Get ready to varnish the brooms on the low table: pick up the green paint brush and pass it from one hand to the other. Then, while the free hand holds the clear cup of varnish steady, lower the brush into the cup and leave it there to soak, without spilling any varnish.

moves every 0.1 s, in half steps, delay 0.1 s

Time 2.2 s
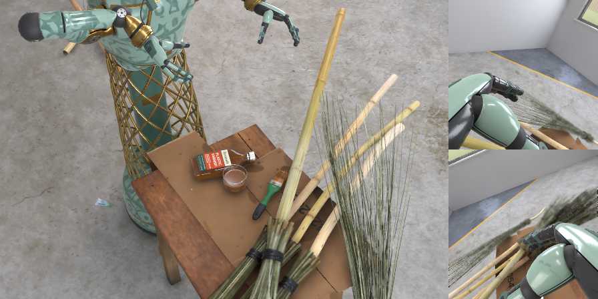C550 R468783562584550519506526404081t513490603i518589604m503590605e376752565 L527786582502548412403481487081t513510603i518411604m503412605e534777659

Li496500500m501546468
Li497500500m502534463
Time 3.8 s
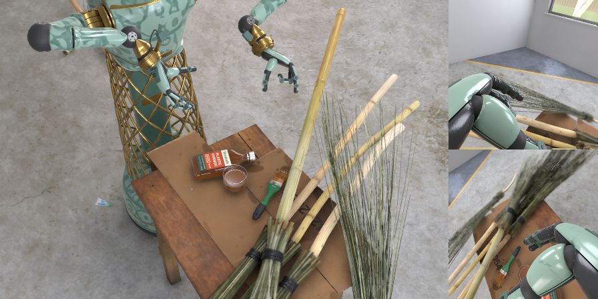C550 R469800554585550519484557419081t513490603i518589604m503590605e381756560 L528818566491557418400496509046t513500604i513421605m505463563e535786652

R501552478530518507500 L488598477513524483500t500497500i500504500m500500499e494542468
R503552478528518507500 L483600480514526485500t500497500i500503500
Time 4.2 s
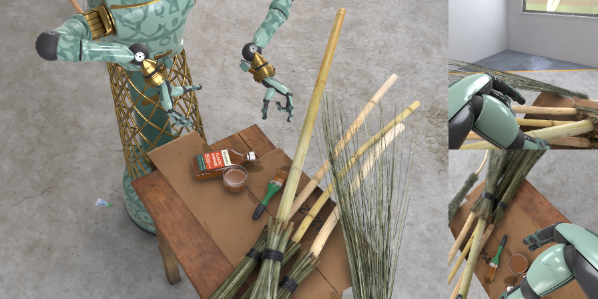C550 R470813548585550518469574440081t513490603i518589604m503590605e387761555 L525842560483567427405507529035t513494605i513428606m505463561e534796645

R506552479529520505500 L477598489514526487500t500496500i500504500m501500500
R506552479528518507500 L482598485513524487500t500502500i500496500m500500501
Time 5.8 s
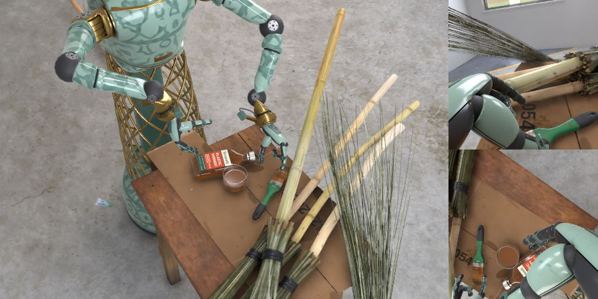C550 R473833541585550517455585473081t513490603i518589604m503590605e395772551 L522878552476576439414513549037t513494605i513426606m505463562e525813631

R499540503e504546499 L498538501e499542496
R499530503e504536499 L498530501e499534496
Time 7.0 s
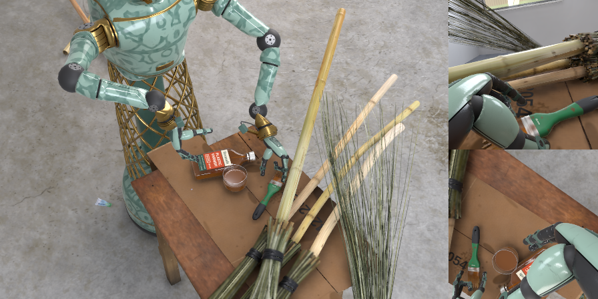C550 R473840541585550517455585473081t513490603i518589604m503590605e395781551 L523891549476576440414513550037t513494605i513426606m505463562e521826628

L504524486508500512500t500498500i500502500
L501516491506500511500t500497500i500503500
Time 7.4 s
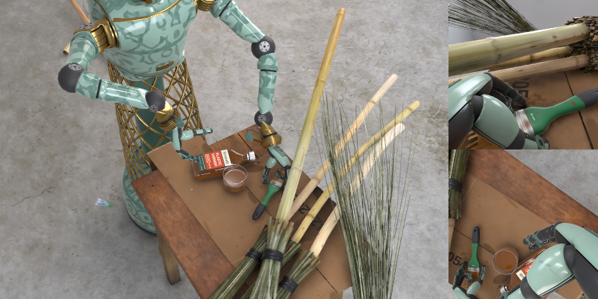C550 R473840541585550517455585473081t513490603i518589604m503590605e395781551 L524895546470577443414504551034t513492605i513428606m505463562e518827625

Lt500498500i500503500
Li500503500
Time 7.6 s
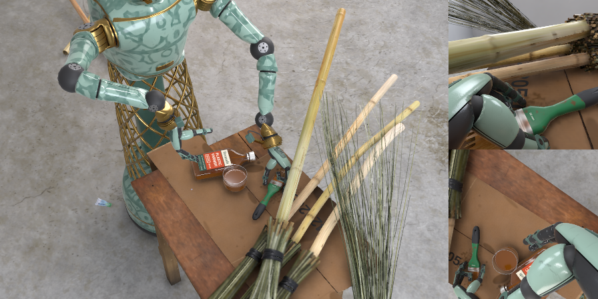C550 R473840541585550517455585473081t513490603i518589604m503590605e395781551 L524895546469577444414503551032t513492605i513430606m505463562e517827624

Lt500497500i500504500
Li500505500
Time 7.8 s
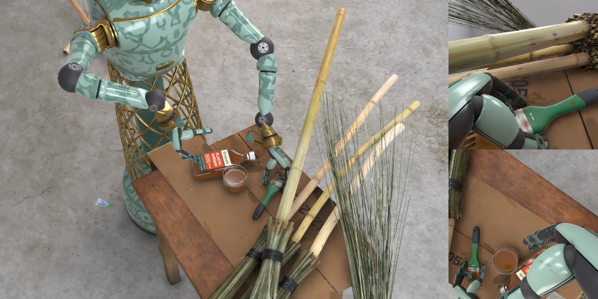C550 R473840541585550517455585473081t513490603i518589604m503590605e395781551 L524895546470577444414503551031t513491605i513432606m505463562e517827624

Lt499497500
Lt499497500i500506500
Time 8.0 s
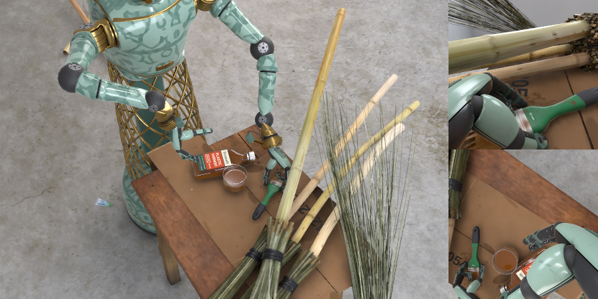C550 R473840541585550517455585473081t513490603i518589604m503590605e395781551 L524895546470577444414503551028t514490605i513435606m505463562e517827624

Lt499496500i500506500
Li499506500
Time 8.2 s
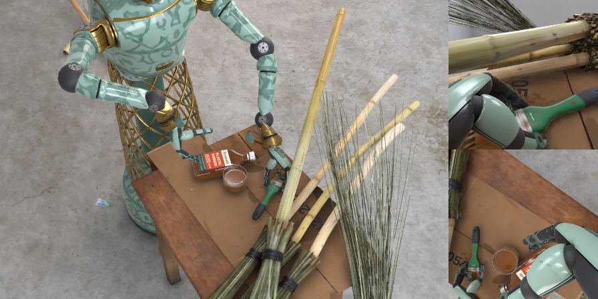C550 R473840541585550517455585473081t513490603i518589604m503590605e395781551 L524895546470577444414503551024t513488605i513439606m505463562e517827624

Lt499495499i499502499
L497500503i501506499
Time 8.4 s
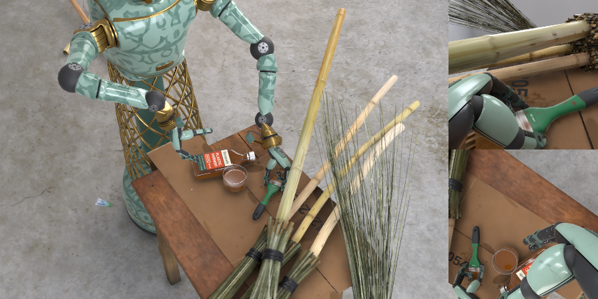C550 R473840541585550517455585473081t513490603i518589604m503590605e395781551 L524895546470577444414503551024t513488605i512440606m505463562e517827624

L497500505t500492499i502510498m500500498
Lt500494499i501509498m500500497
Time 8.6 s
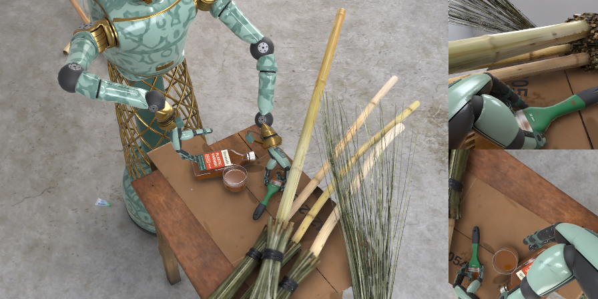C550 R473840541585550517455585473081t513490603i518589604m503590605e395781551 L524895546470577444414503551022t513486605i513440606m505463562e517827624

Lt499495499i500507498
Li500506499m500500497
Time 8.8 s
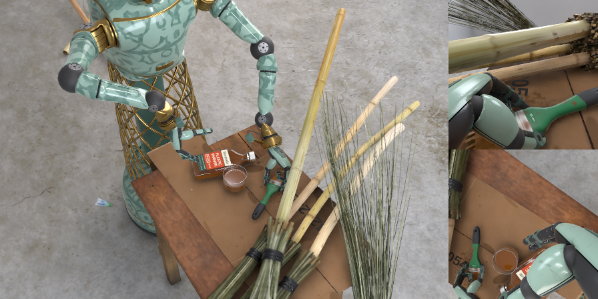C550 R473840541585550517455585473081t513490603i518589604m503590605e395781551 L524896546470577444414503551022t514487605i513441605m505463560e517827624

hold
R499502503t500508501i500492501m500492500 L497494505m500500497
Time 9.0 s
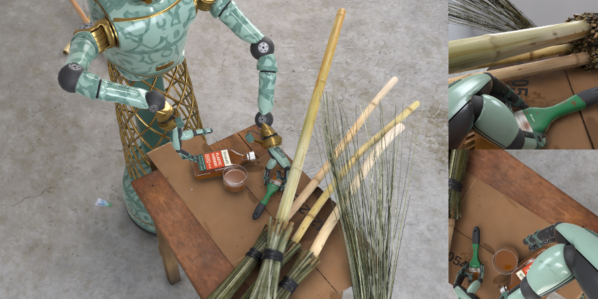C550 R473840541585550517455585473081t513490603i518589604m503590605e395781551 L524896546470577444414503551023t513487604i513441605m505463558e517827624

R501504502t500512501i500488501m500488500 L496488508497500497500
R503506501503502501500t500512501i500487500m500488500 L496476512496500493500
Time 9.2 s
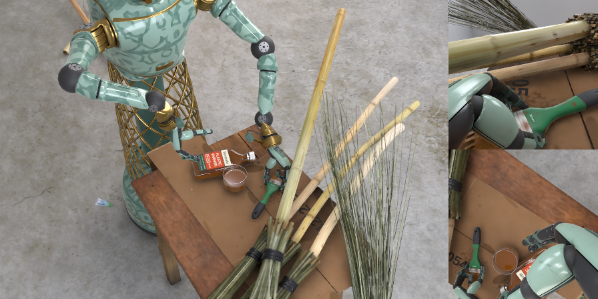C550 R473841541585550517455585473078t513494604i518584605m503585605e395781551 L524895546470577443414503550023t513487604i513441606m505463557e518827624

R504510501504502501500t500512500i500489500m500488500 L494462519495500491500
R506514500504504501500t500511500i500488500m500488500 L489446525493500492500
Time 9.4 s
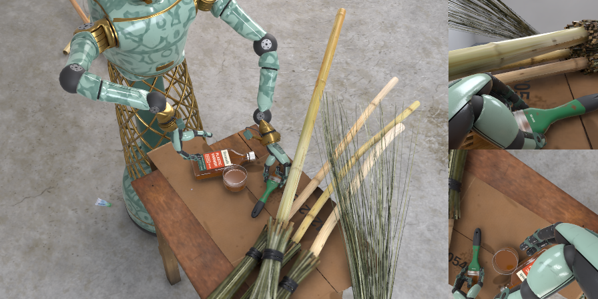C550 R474841540585550517455585474062t513502605i518575605m503577605e396782551 L523892548472577442414507550023t512487604i513441606m505463556e520826626

R508516499507504502500t500511500i500493500m500488500 L483436531492498496500t501493499i501507498
R512518498507504502500t500504500i500495500m500495500 L474428534496498506500t501492499i501509498m500499499
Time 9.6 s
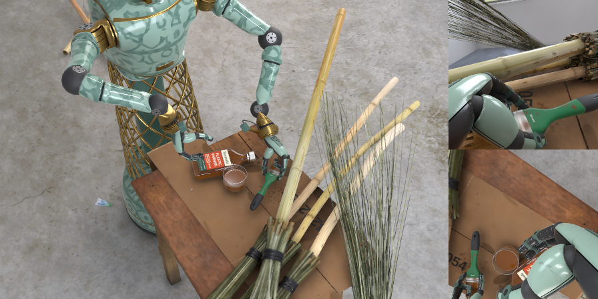C550 R475843540585550518454586477044t513510605i518567605m503568605e398784550 L522884551475575439414511549022t512487604i513441605m505463556e526820631

R514522497509506501500t500503500i500497500m500496500 L464422537497496516500t501490499i501509498m500499498e532460540
R511524496509508501500t500499500i500499500m500499500 L460430537498496524500t501489499i501510498
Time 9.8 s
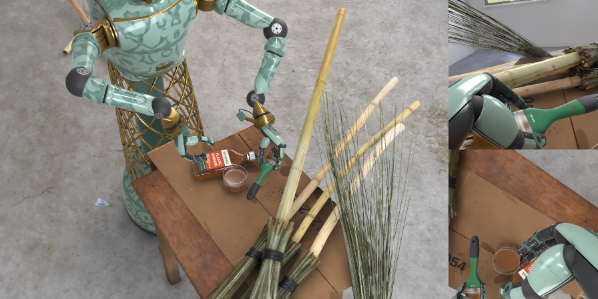C550 R477845540585550518453586480041t513512605i518566605m503566605e399784550 L519877554473574439413508548023t512487604i513441605m505463555e528818633

R511524496509506503500t500504499i500497499m500497499 L458448531499496530500t502488498i502511497m500500498
R511522496509506501500t500503500i500499500m500499500 L458464525501496534500t502487498i502512497
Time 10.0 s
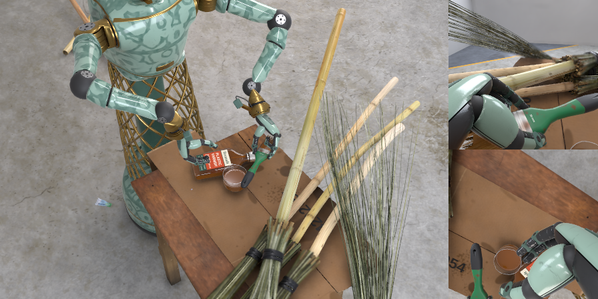C550 R478848539585550517452586484040t513512605i518565605m504564605e401787550 L515870558467571438412500547022t512487604i512441605m505462554e531814638

R510520499507506502500t500504500i500497500m500498500 L460476518501496535500
R508518497507504502500t500499500i500501500m500501500 L465486514501496535500t501488498
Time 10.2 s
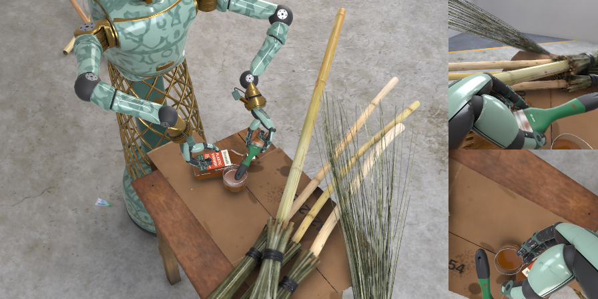C550 R480850538585550517451586488036t513515604i518563605m504563605e404789550 L510867561460567437411489545022t513486604i513441605m505462553e532812640

R508516497506504500500t500499500i500501500m500501500 L466494512503496535500t501490499i501510498
R506512500504504501500t500499500i500501500m500501500 L470498510505498532500t500494500i500506499
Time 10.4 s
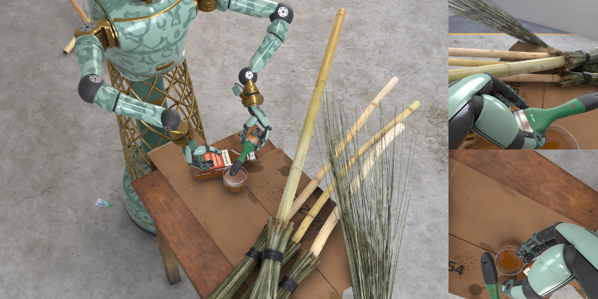C550 R481853538584551518450586492036t513515604i518564605m504564605e406792550 L505866562450560437414473543022t513487604i513441605m505463553e532811642

R504510501 L473500509503498527500t500495500i500505499m500500501
R502508499503502501500 L479502507501498521500
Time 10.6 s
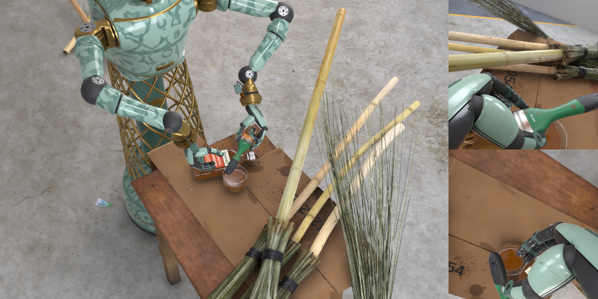C550 R482854538584551517450586494037t513515604i518564605m504564605e408793550 L502865563445555437417464542023t513487605i512441605m505463553e533811643

R500506500 L484502503501498515500m500500502
R500504500 L490502501501500508500
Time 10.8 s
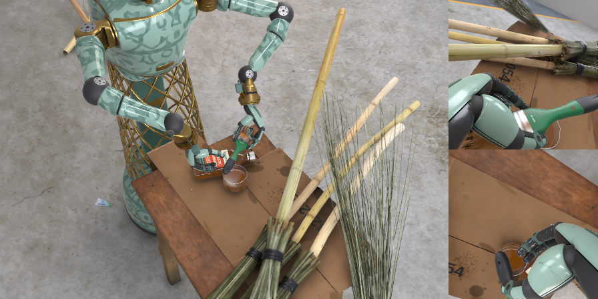C550 R482855538584551517449586495037t513514604i518564605m504564605e408793550 L501865563443552437418460541023t513487605i512441605m505463554e533811643

L494502502501500504500
hold
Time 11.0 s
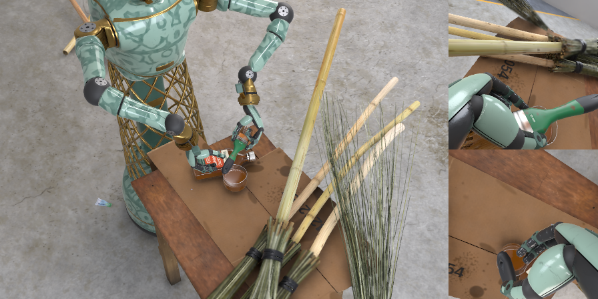C550 R483855537584551517449586495037t513514604i518564605m504564605e409794550 L500866563441551437419458541023t513487605i512441605m505463555e532811643

hold
hold
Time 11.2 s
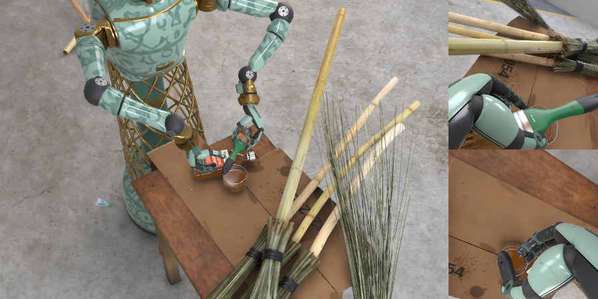C550 R483855537584551517449586495037t513514604i518564605m504564605e409794550 L500866563441551437419457541023t513487605i512441605m505463555e532811643

hold
R495498504
hold
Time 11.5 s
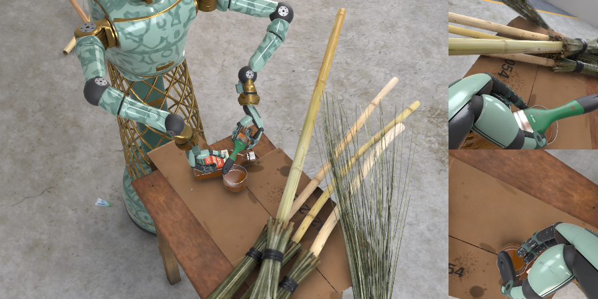C550 R483855537584551517449586495037t513514604i518564605m504564605e409794550 L500866563441551437419457541023t513487605i512441605m505463555e532811643

hold
hold
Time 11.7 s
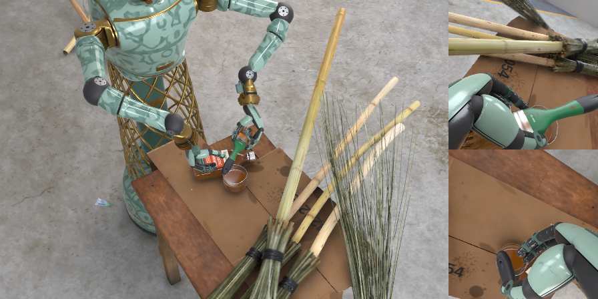C550 R482855538584551517449586495037t513514604i518564605m504564605e408793550 L500866563441551437419457541023t513487605i512441605m505463555e532811643

R499514504508502493500
R506528506513506489500
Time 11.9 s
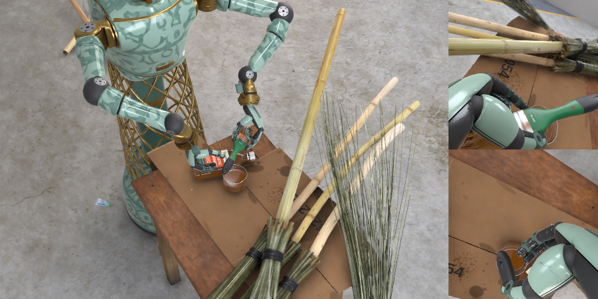C550 R483856538585549518451587497037t513514604i518564605m504564605e408795550 L500866563441551437419457541023t513487605i512441605m505463555e532811643

R516532509513506489500
R523532511511504490500t500504500i500496500m500496500
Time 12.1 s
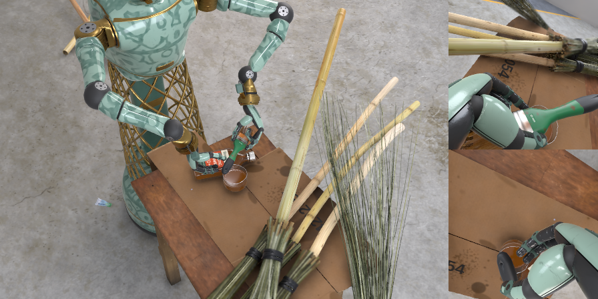C550 R484859538587546518453588502037t513514604i518564605m504564605e408797550 L500866563441551437419457541023t513487605i512441605m505463555e532811643

R520524510508502493500t500505500m500495500 L498500501
R515514508t500505500i500496500m500495500
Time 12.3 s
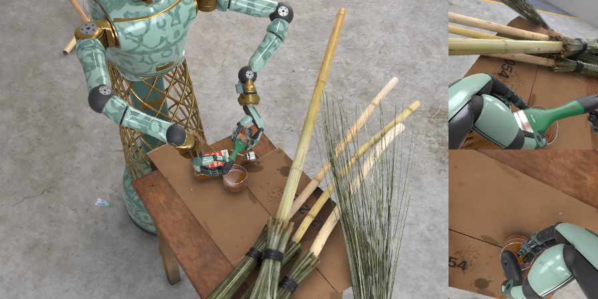C550 R487862540589541519457590506031t513517605i518561605m504561605e411802551 L500866563441551437419457541023t513487605i512441605m505463555e532811643

R508504506t500505500i500496500m500495500
Rt500504500i500496500m500495500
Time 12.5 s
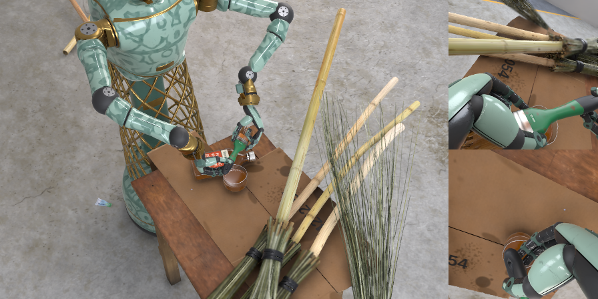C550 R489863540589541519457590507026t513520605i518559605m504558605e413803551 L500866563441551437419457541023t513487605i512441605m505463555e532811643

R496498501t500504500i500496500m500495500
Rt500504500i500496500m500495500
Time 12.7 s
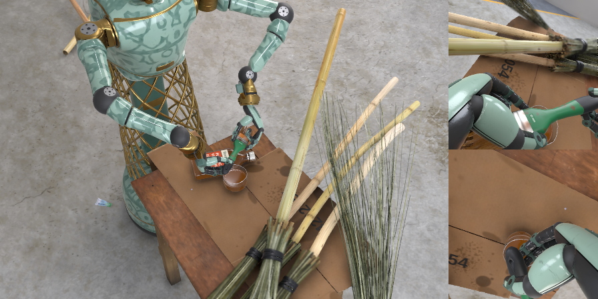C550 R489863540589541519457590507022t513522605i518557605m504555605e413803551 L500866563441551437419457541023t513487605i512441605m505463555e532811643

Rt500504500i500496500m500495500
Rt500504500i500496500m500495500
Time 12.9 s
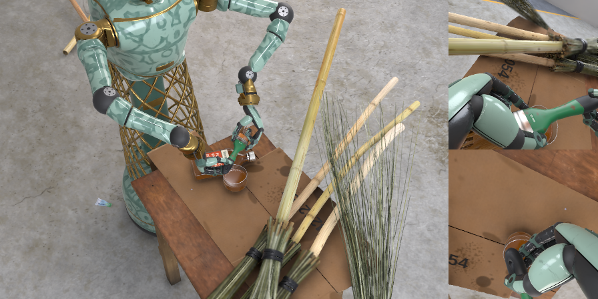C550 R489863540589541519457590507017t513524605i518554605m504552605e412803551 L500866563441551437419457541023t513487605i512441605m505463555e532811643

Rt500505500i500495500m500495500
Rt499500500i500495500m500500499
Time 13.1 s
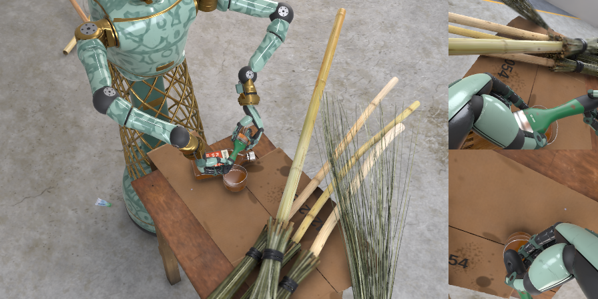C550 R489863540589541519457590507013t513525605i518551605m504550606e412803551 L500866563441551437419457541023t513487605i512441605m505463555e532811643

Ri500495500m500500499
Rt500503499i500498500m500499499
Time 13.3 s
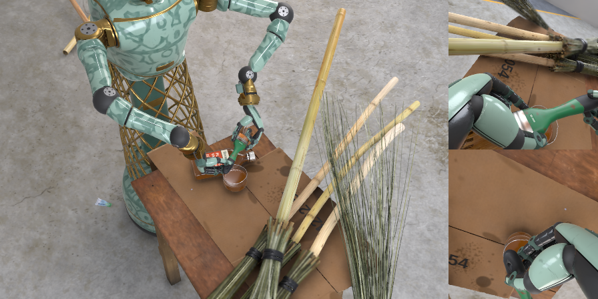C550 R489863540589541519457590507013t513524605i518549606m504551605e412803551 L500866563441551437419457541023t513487605i512441605m505463555e532811643

Rt501509498i500498499m500497500 Lt500496499i501504499
Rt501514496i500496498m500495499 Lt500498500i500501500
